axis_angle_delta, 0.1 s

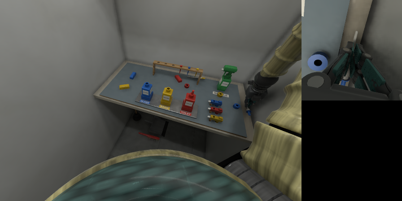R 456 -753 46, 2 -27 -96, -56 -80 22, 4. Camera 127 -21 643, 63 -14 -76, -22 -97 0

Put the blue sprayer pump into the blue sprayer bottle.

position: 0.9 2.6 4.7; rotation: 0.48 -0.37 -0.79 1.9; gripper: 0.0
